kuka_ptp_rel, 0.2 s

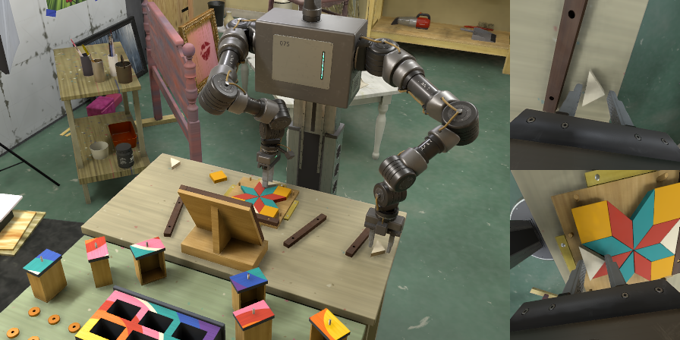R joints 83 -10 -127 124 -70 -32 -47, 298 -49 862, 15 1 -99, 99 1 15, 36. L joints 76 53 -108 97 -62 -11 129, 458 404 846, 0 0 -100, 5 100 0, 47. Torso joints 824. Base. Camera 1756 539 1948, -77 -33 -55, -40 91 1

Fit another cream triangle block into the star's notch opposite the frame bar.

R: PTP_REL {A1 -0.34, A2 0.24, A3 -0.19, A4 -0.47, A5 0.25, A6 -0.23, A7 -0.68}
R: GRIP(32.0)
L: PTP_REL {A1 -0.28, A2 -0.12, A3 -0.02, A4 -0.32, A5 0.28, A6 -0.06, A7 -0.22}
